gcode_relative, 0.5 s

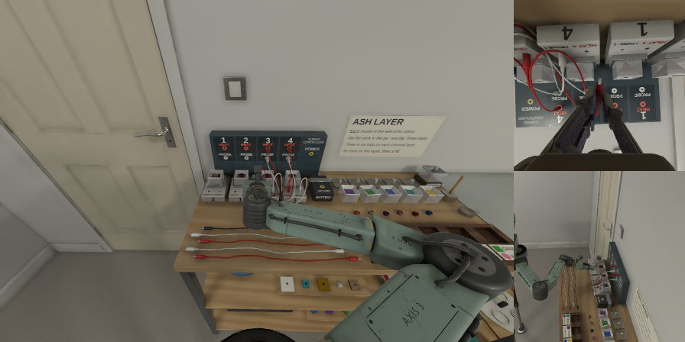R 770 10 923, 94 1 -34, 1 100 5, 10. Base. Camera 243 2 1343, 81 1 -59, 2 -100 0

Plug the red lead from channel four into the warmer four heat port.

G91 G1 X12.7 Y-16.0 Z-38.6 A-3.0 B-14.2 C0.7 S0.0
